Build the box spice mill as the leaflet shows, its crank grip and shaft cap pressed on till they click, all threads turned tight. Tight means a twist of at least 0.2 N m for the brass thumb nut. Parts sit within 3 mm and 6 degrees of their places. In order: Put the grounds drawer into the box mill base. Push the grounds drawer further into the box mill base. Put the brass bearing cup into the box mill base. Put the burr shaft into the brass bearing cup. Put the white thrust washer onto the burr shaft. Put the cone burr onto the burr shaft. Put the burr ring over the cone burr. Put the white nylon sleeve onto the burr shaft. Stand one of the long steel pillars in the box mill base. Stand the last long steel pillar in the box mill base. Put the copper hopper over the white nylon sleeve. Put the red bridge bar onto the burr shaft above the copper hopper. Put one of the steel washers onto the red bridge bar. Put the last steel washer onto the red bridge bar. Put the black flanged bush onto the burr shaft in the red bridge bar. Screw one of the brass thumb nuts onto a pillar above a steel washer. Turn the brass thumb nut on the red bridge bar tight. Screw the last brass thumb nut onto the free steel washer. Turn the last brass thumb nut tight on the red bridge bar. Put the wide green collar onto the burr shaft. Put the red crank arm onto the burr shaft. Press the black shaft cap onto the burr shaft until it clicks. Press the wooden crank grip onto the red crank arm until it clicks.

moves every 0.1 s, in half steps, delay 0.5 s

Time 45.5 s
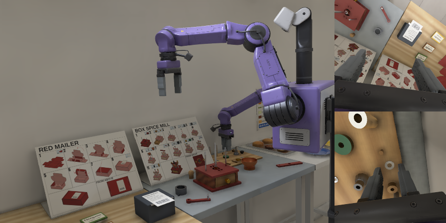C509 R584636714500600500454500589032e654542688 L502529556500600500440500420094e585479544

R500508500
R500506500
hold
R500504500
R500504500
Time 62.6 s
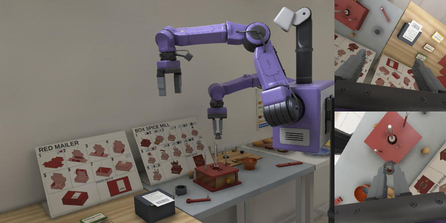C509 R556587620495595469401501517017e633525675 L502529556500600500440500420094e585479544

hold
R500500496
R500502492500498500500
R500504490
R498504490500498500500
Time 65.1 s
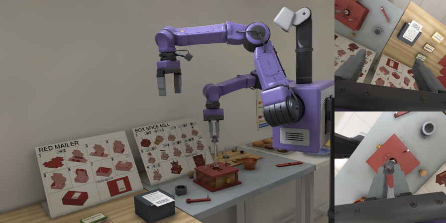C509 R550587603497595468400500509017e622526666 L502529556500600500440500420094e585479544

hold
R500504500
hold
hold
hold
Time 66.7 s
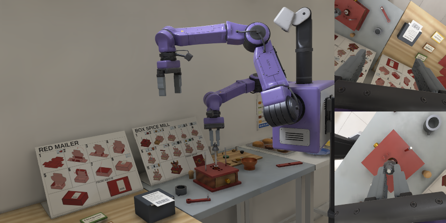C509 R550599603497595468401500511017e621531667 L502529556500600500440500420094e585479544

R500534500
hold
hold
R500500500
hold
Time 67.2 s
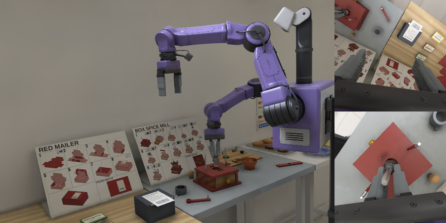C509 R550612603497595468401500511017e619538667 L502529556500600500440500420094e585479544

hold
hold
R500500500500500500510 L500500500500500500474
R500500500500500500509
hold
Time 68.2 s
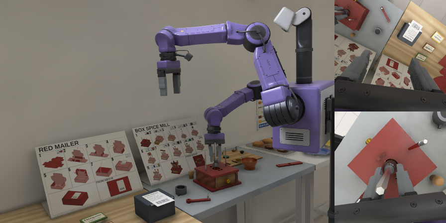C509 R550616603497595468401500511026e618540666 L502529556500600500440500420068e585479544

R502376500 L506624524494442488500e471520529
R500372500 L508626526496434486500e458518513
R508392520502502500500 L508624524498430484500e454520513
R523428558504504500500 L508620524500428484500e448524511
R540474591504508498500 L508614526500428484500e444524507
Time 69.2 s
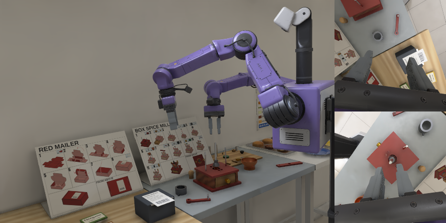C509 R552582607496595469401499512026e626523669 L504567563515599500499500400068e575486553

R548546613510514496500 L503622530512430490500
R548548615510514496500 L503624532512434492500e446552505
R548548615512514496500 L503622530512444494500e450556507
R548548617512514496500 L500614524510454496500
R548546615512514496500 L498588514508468498500
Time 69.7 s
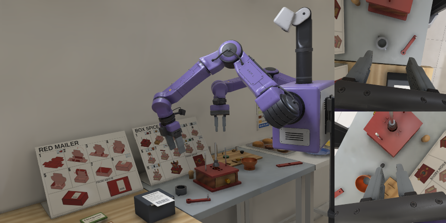C509 R563587633494596474402500520026e643524680 L506593570524596515555499416068e562494555

R548546615512516496500 L498546506
R540536591510512496500 L498514502502494502500
R525522554
R510508518502502500500
hold
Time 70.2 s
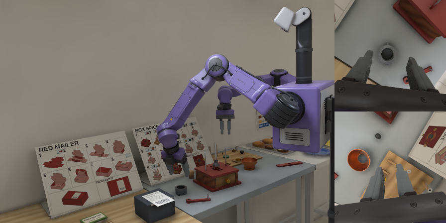C509 R574598659494598482405500531026e658528686 L506622577520592534588499452068e549507556

hold
hold
hold
hold
L502498502
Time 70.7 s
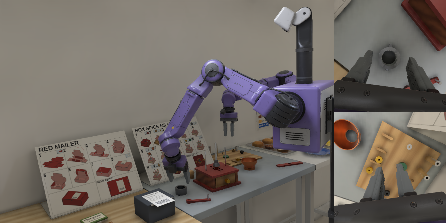C509 R582605677495599488408500538026e665530688 L506628578517591537591500460068e547510556

hold
hold
hold
L500518498500502500500
L498536496
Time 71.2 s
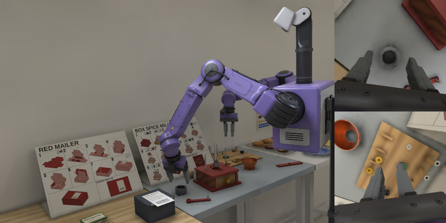C509 R581605677495599488408500538026e666530688 L506628578517591537591500459068e547510556

L498552496
L498552498500500502500
L500546498
L502534498e490526506
L500518498
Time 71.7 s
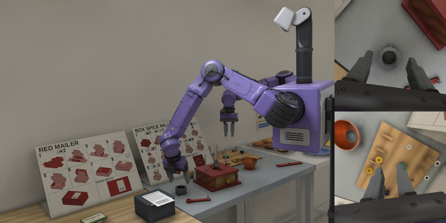C509 R581605677495599488408500538026e666530688 L506629578517591537591500459068e546510556

hold
L500500500
hold
hold
L500500500500500500460
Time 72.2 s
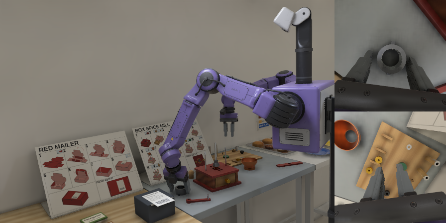C509 R581605677495599488408500538026e666530688 L506640578517591537591500459068e542518556

L500500500500500500460
L500500500500500500460
L500500500500500500490
L500494500500502500490
L502466502500506500490
L508432504500516500500
L522404512500538500500
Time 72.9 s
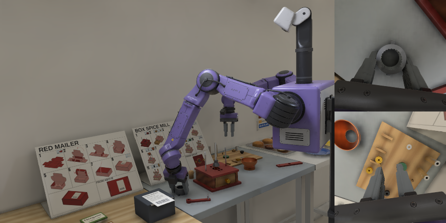C509 R581605677495599488408500538026e665530688 L506640578516591537591500459052e542519556

L538396517500558500500e550442513
L546402523500572498500e552452519
L546412523500578498500
L544422523500580498500
L542426521500580500500
L542430519500580498500
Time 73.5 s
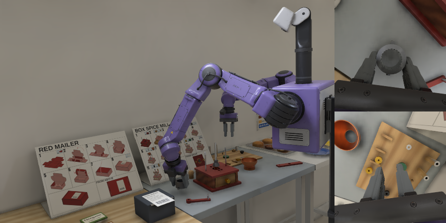C509 R581605677495599488408500538026e665530688 L507630578520592535586501449052e546512556

L542432519500580498500e532472499
L542434519500580498500e528474494
L542438519500580500500e524472486
L542440523500580500500e528474492
R500498500 L544442527500578498500e526476492
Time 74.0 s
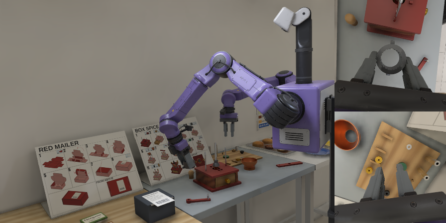C509 R581605677495599488408500538026e665530688 L518610583536592517542500409052e557502560

L551446531500578498500e526478494
L557452535500578498500e524480490
L565460543500580500500e522482492
L571470547500578500500e514488494
L573488549500568500500e508498502
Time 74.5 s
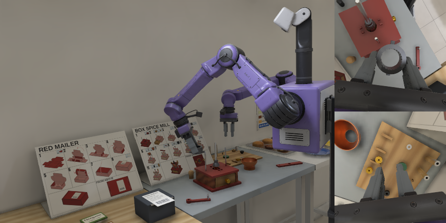C509 R581605677495599488408500538026e665530688 L527596588539592492480500402052e565495558

L565504545500554498500e498506506
L543510529500532498500e494508506
L518506514500514498500
hold
L500498498
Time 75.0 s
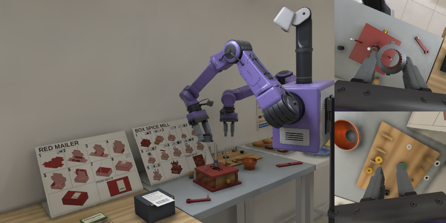C509 R581605677495599488408500538026e665530688 L541586596526592470425500434052e570491557

hold
hold
hold
L500508498500502500500
L500522498
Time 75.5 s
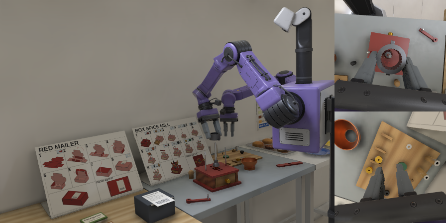C509 R581605677495599488408500538026e665530688 L550587603519591464411500455052e570492558

L500544498
L500560498
L502570498
L500570500
L500570500e470534517
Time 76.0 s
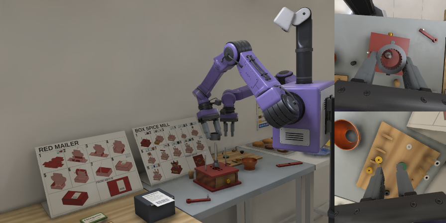C509 R581605677495599488408500538026e665530688 L550587603519591464411500455052e570492558

L500570500e464538513
L500570498
L500566500
L500552500
L502538500
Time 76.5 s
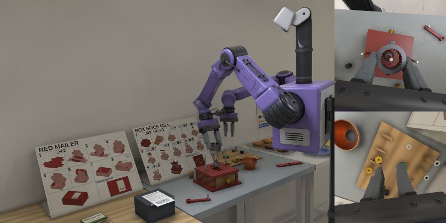C509 R581605677495599488408500538026e666530688 L550600602519591463410500456052e567497563

L500520500
hold
hold
hold
hold
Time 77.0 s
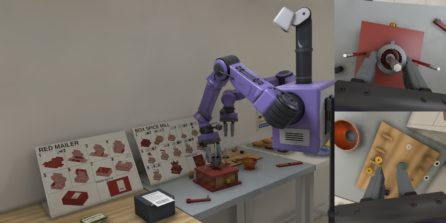C509 R581605677495599488408500538026e666530688 L550616602519591463410500456052e561506567

hold
L502500500
L500504500
L500506498
L500506498
L500504500
L502504500
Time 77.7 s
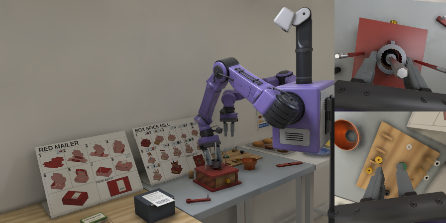C509 R581605677495599488408500538026e665530688 L550619602518591464410500456052e561508568

L500504500
hold
L500502500
L500504500
L500504500
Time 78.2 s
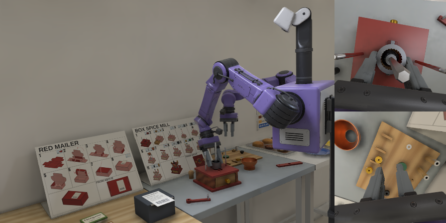C509 R581605677495599488408500538026e665530688 L550621602518591464410500456052e560509569

L500504500
hold
hold
R500500500500500500497 L502502500500502500510
L502502500500502500509
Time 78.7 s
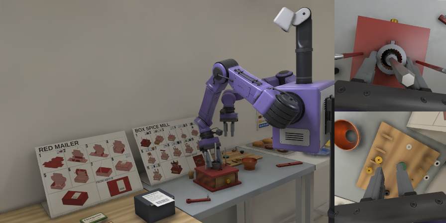C509 R581605677495599488408500538026e665530688 L550622602518591464410500456052e560510569

hold
hold
R506506514502506500500 L500480498
R517516540502516498500 L500446498
R531526567504530498500 L500410500
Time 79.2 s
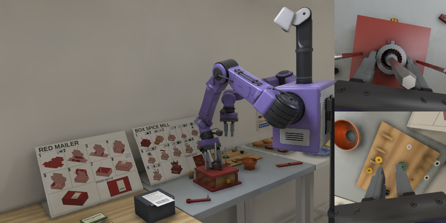C509 R581605677495599488408500538023e665530688 L550622602518591464410500456061e560510569

R540532587504542498500 L502390500
R544536593506552496500 L500380500
R542536595506560496500 L500378500
R542536593506562494500 L498376498
R542536593506562494500 L498378494
R544538593506560492500 L498378488
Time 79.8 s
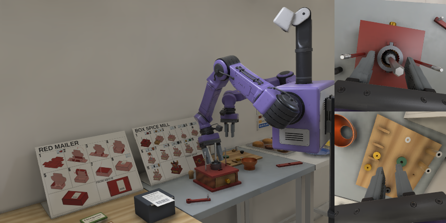C509 R584607683495599490412500547023e668531688 L550614602518592464410500456061e562505566

R544538593506558492500 L496380478
R540544585504552494500 L489404458
R533550573504542496500 L479448430
R523544550504528496500 L458496415e483482438
R510524524 L438532415
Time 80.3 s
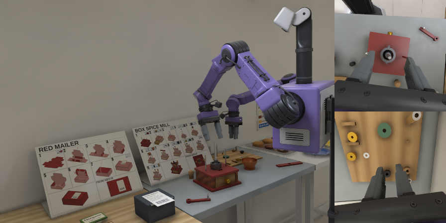C509 R594616705496600496442501581023e674535689 L550586602517592464410500456061e568491556

R500508506502504500500 L421552427
L411560438
L405560450
L401558458
L399558462
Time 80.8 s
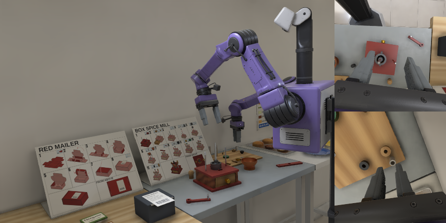C509 R603626723500600499477500597023e673540690 L546569591517592464410500456061e571483542

L397560462
L401558464
L407554466
L430540475
L460522487
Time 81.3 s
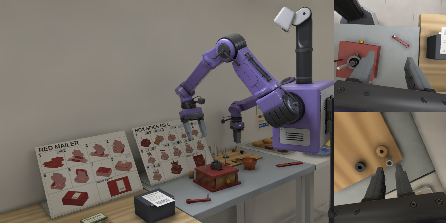C509 R603627724500600500479500598023e673540690 L526582577519591464410501456061e558488539

hold
hold
hold
hold
R500522500
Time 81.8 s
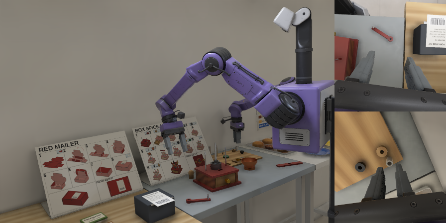C509 R603627724500600500479500598023e673540690 L505594569519591463410501456061e546500540

R500542500
R502552500
R502544500
R500526500
R500510500500500500500
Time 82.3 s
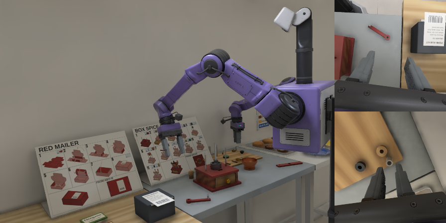C509 R603627724500600500479500598023e673540690 L503595569518591464410500456061e545501540

L500500498
hold
hold
R500500500500500500477
hold
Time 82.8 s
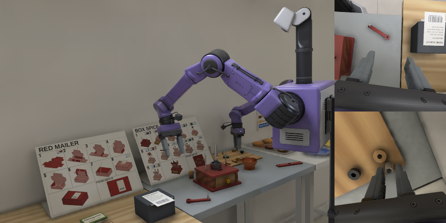C509 R603637724500600500478500598023e670544690 L503595569518591464410500456061e545501540

hold
hold
R500494498
R498464494
R494434482
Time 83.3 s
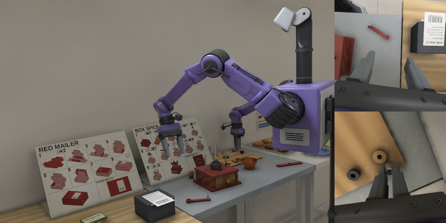C509 R603637724500600500478500598014e670544690 L503595569518591464410500456061e545501540

R481422452500502500500
R471432421498504500500
R462446399500506498500
R458456391500506498500
R456460387498506498500
R458462389498506500500
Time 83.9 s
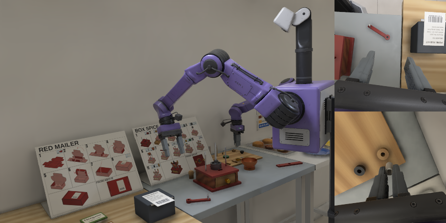C509 R602629722500600500479500598014e672542690 L503595569518591464410500456061e545501540

R458462387498506500500
R458462387500508500500
R458462387498508500500
R458462389498508500500
R458462389498508500500e446484489
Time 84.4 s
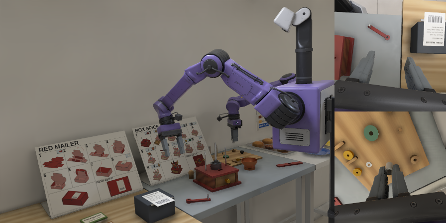C509 R593617699500600500483500599014e672535689 L503595569518591464410500456061e545501540

R456462389500508500500e442484487
R458462389500508500500
R458462389500508500500
R458462389498508500500
R456462389498508500500
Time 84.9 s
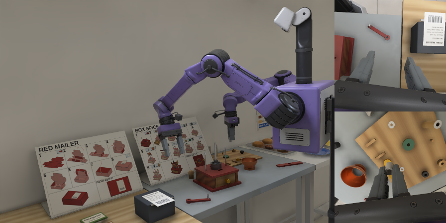C509 R583608673500600500489500599014e664530687 L503595569518591464410500456061e545501540

R458462389498508500500
R458462391500506502500
R458462391500506502500
R458462391500506502500
R458462389498506500500
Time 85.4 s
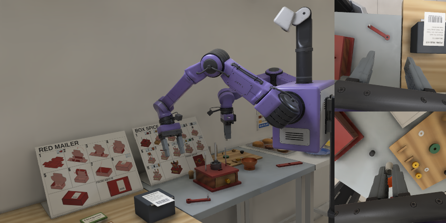C509 R573599647501600500496500600014e648525683 L503595569518591464410500456061e545500540

R458462389498504500500
R460464397500504500500
R466468409500504502500
R479480440
hold
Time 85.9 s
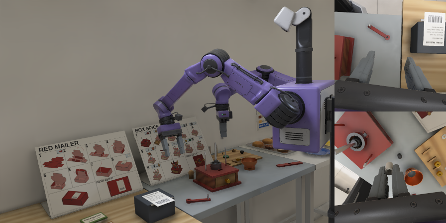C509 R563591621500600500502500600014e631521672 L503595569518591464410500456061e545500540

hold
R500500504
hold
hold
R498504498
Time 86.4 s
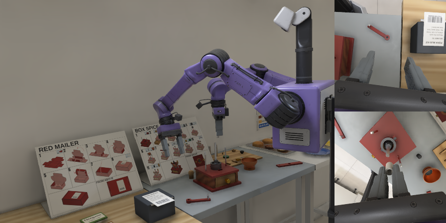C509 R556584601500600500505500600014e618518657 L503595568518591464410500456061e545500540

R494508500
R492510502
R492510502
R492510502
R492510500
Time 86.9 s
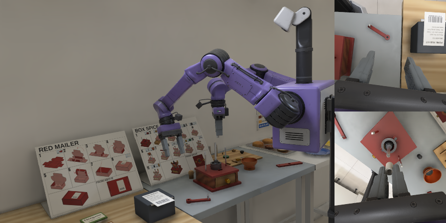C509 R555584601500600500505500600014e617518657 L503595569518591464410500456061e545500540

R492508500500500500500
R492508500
R494510502
R498510502
R500510500
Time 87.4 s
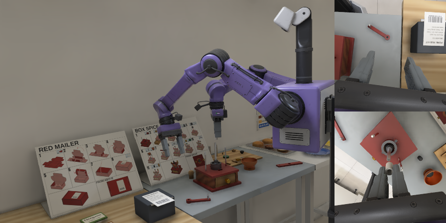C509 R554586602500600500505500600014e616519656 L503595569518591464410500456061e545500540

R502508500
R502508500
R500506500
R500506500
R500506500
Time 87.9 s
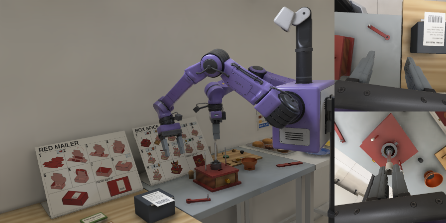C509 R552588602500600500505500600014e615521656 L503595569518591464410500456061e545500540

R500508500
R500508500
R500506500
hold
hold
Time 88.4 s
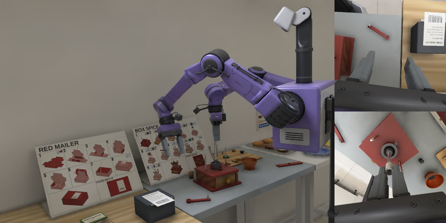C509 R552590602500600500505500600014e615521656 L503595569518591464410500456061e545500540

hold
R500516500
R500534500
R500552498
R500558500
R500562500
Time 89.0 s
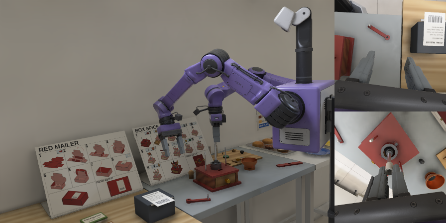C509 R552591602500600500505500600014e615522656 L503595569518591464410500456061e545500540

R502562500
R502552500
R500540500
R500522500
hold
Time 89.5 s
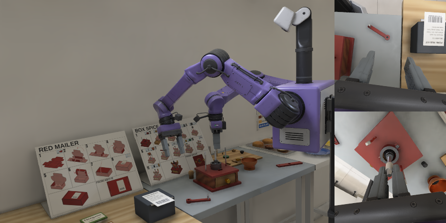C509 R552601602501600500505500600014e613526656 L503595569518591464410500456061e545500540

hold
hold
R500500500500500500510
R500500500500500500509
hold
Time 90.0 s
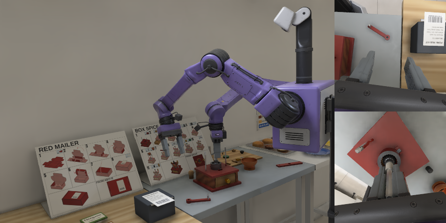C509 R552611602500600500505500600014e612532656 L503595569518591464410500456061e545500540

hold
R502494500
R500462500
R500422500
R498390500
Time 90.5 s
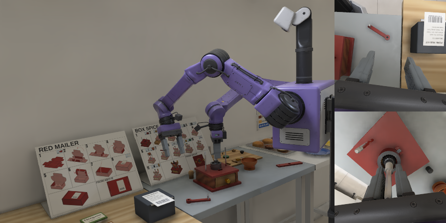C509 R552611602500600500505500600023e612532656 L503595569518591464410500456061e545500540

R502376500
R502372504500508498500
R506376514500516498500
R519404544500530498500
R533436577500544500500
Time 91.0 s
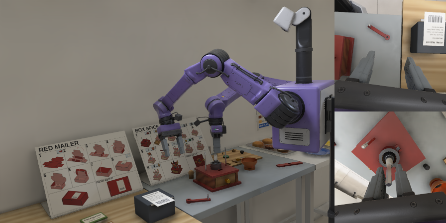C509 R552602602500600500505500600023e613529656 L503595569518591464410500456061e545500540

R544478605500558500500
R548508615500566500500
R550534617500572498500
R550546613500576498500
R546554609502582498500
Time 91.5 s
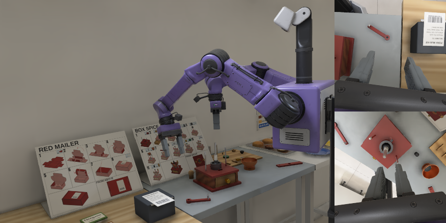C509 R554575606500600500517500598023e619515657 L503595568518591464410500456061e545500540

R546556607502584498500
R542558607502586498500
R538558607500586498500
R530560609500586498500
R524558610502584500500
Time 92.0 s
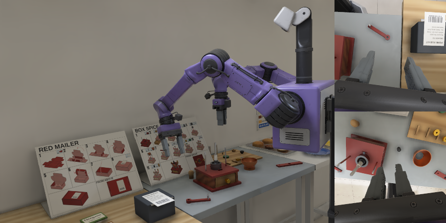C509 R565579632500600499566501575023e636516673 L503595569518591464410500456061e545500540

R514558612502582498500
R500558612502582500500
R478558610502578500500
R456554605502574500500
R434550595502568500500
